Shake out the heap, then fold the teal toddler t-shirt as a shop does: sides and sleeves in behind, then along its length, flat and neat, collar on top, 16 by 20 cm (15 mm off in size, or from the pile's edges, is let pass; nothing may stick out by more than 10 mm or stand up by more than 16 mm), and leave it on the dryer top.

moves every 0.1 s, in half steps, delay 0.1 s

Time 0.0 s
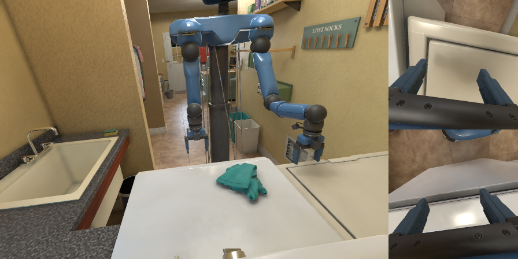C523 R494629464500600500599500511094e493595540 L619629425500600500599500511094e608580504

hold
L496496502501496498500
L489492501503490497493
L480488502503482493500
L473484504506476489490
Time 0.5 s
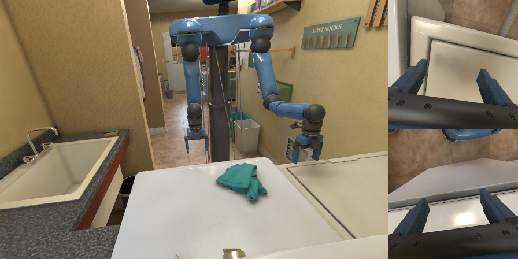C523 R494629464500600500599500511094e493595540 L617628425502600501599498516087e607580503

L468480505506474489500
L468480505506472489496
L468480505509472489500
L468480505509474489495
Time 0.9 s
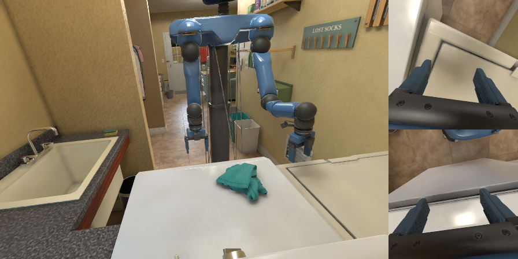C523 R494629464500600500599500511094e494595540 L610624427509599507593489536079e603579502

L471480505506474489500
L469482503506472489496
L476488504506480492500
L489494501503492497500
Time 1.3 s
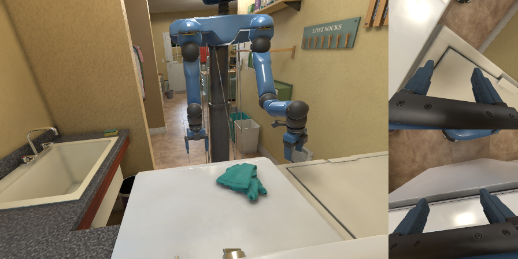C523 R494629464500600500599500511094e494595540 L604620427515598515582479553070e599576498

hold
hold
hold
hold
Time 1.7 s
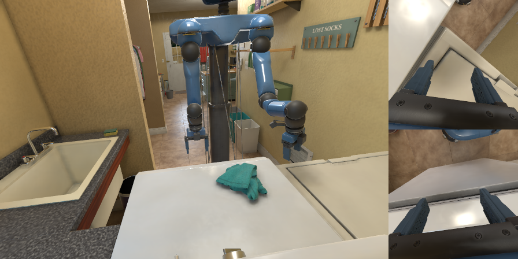C523 R494629464500600500599500511094e494595540 L603620427516598515581478554070e598575497

R500498500 L502498501
R500488500e500488500 L500488500e500488500
R500472500e500472500 L500472500e500472500
R499460502e500460500 L500460500e500460500
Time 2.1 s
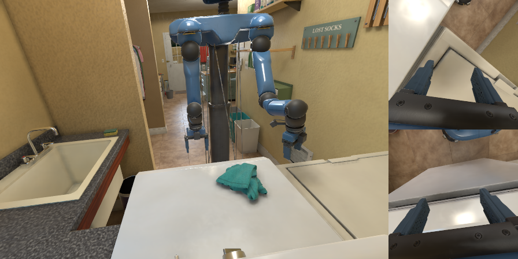C523 R494627464500600500599500511094e494594540 L603618427516598516581478554070e598575497

R500462503e499460502 L500462503e500460500
R502472501e499470502 L500472503e500470500
R500488500 L500488500
hold
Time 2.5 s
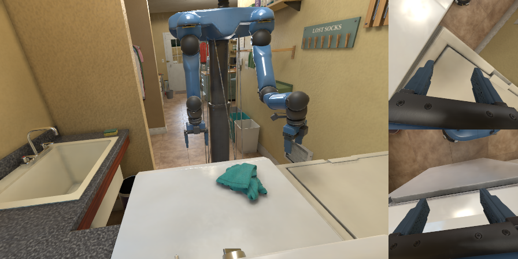C523 R494620464500600500599500511094e493586540 L603611428516598515581478554070e598567497

hold
hold
hold
B501499500
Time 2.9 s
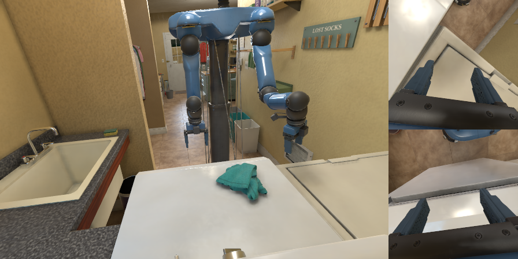C523 R494620464500600500599500511094e494586540 L603611427516598516581478554070e598566497

B505491500
B512479500
B519466500
B525456500
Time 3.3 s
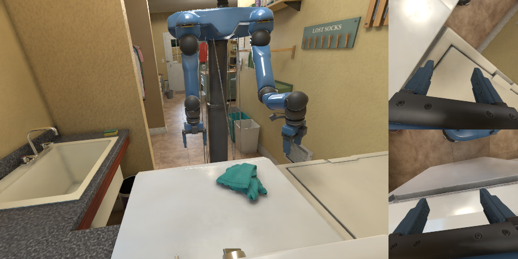C523 R490619461499600499599501511094e490586537 L599611425515598515582479554070e594566494

B527451500
B527453500
B523461500
B516472500
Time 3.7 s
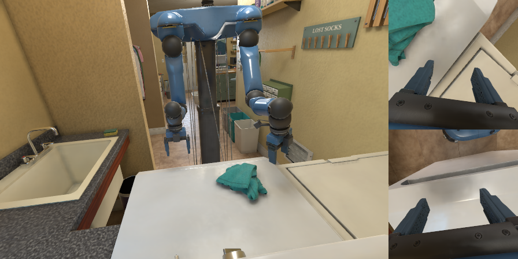C523 R468621445501600500599499511094e471586524 L577611409516597516581478554070e575566481

B508486500
hold
B499501500
hold
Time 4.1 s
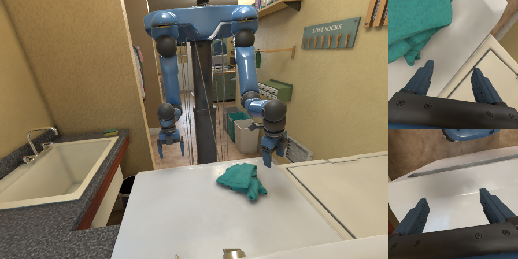C523 R464620442500600500599500511094e463586518 L573611405516597516581478554070e568566475

B501497500
B503496500
B504494500
B504494500
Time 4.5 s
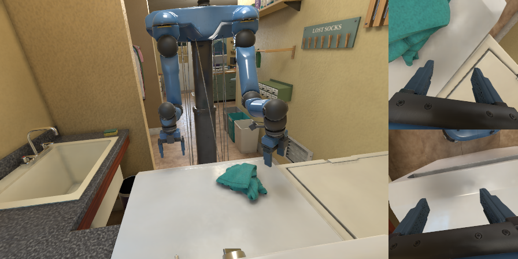C523 R463620442500600500599500511094e463586518 L572611405516598515581478554070e567566475

B503494500
B503494500
B503494500
B504493500
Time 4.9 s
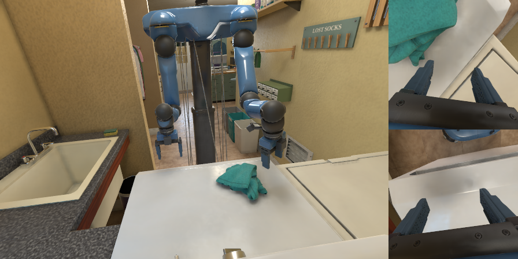C523 R461620440500600500599500511094e460586516 L570611403516598515581478554070e565566473

B504493500
B505492500
B505491500
B505491500
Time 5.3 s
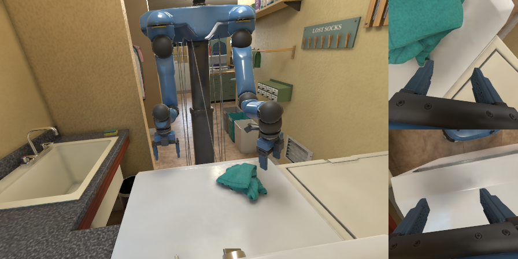C523 R457620437500600500599500511094e458586514 L567611401516598515581478554070e562566471

B505491500
B505491500
B505491500
B505491500
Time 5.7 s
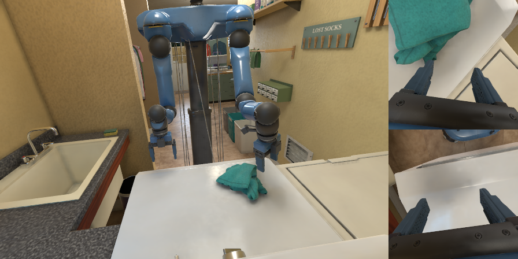C523 R454620435500600500599500511094e454586511 L563611399516598515581478554070e558566468

B505491500
B505491500
B505491500
B505491500
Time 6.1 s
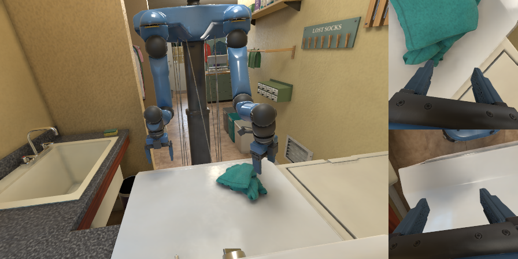C523 R450620432500600500599500511094e450586509 L559611396516598515581478554070e554566466

B505492500
B505492500
B504492500
B504493500
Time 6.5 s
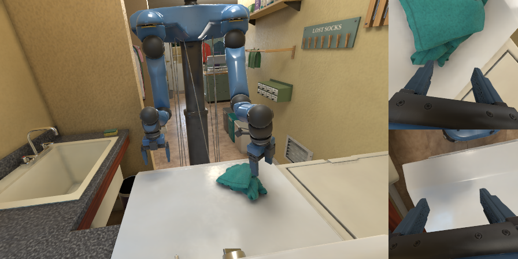C523 R447620430500600500599500511094e447586506 L556611393516598515581478554070e551566463

B504494500
B504494500
B503495500
B502496500
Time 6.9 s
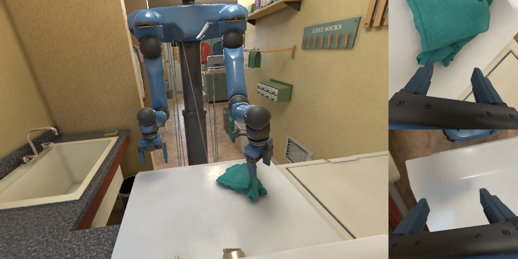C523 R444620428500600500599500511094e444586504 L553611391516598515581478554070e548566461

B502496500
hold
B501498500
hold
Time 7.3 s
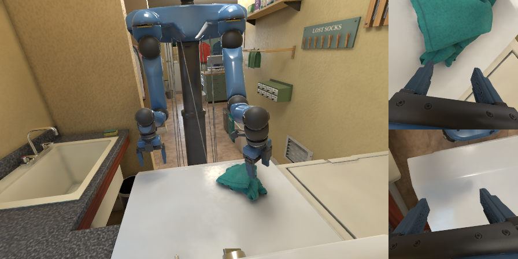C523 R443620427500600500599500511094e442586503 L552611390516598515581478554070e547566460

hold
hold
hold
hold
hold
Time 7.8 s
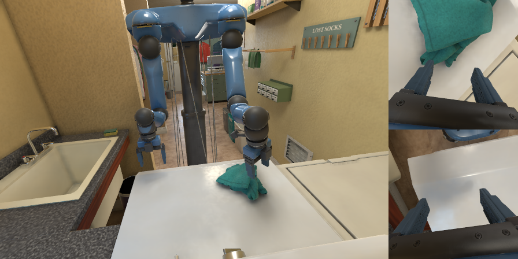C523 R443620427500600500599500511094e442586503 L552611390516598515581478554070e546566460

hold
hold
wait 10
L491510498498496499497
L481520495497492497500
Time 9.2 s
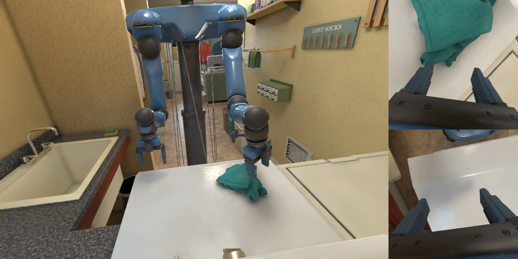C523 R443620427500600500599500511094e442586503 L552611390516598515581478554070e546566460

L473524496497488495500
L468524498498484493497
L466520501502480494500
L468514502506478492500
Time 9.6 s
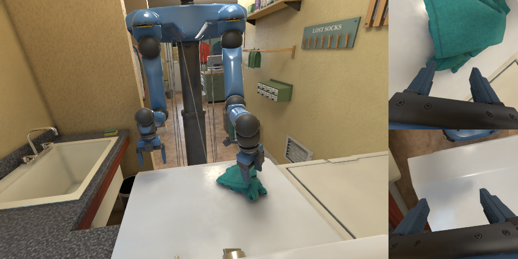C523 R443620427500600500599500511094e442586503 L545617390518597516574476563064e544566460

L471510505509478492500
L475510508509478492500
L480512509509478492500
L487516510509480492497
